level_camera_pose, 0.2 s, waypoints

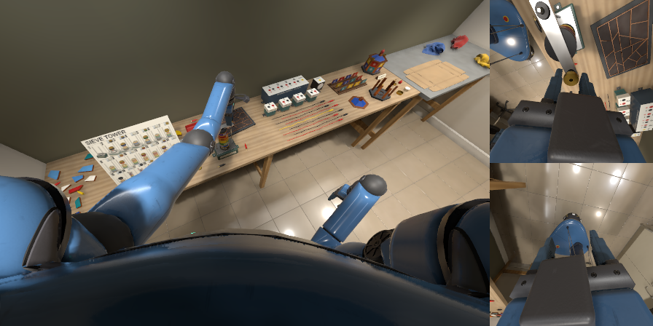R 429 741 200, 0 100 0, 73 0 -68, 69. L -80 646 616, 0 100 0, 12 0 99, 35. Base. Camera 909, 0 87 48, 100 0 0
R607685300500600500573500432069 L480662404500600500512500599035 B500500500

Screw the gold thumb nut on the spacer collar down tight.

L480662404500600500463500593035
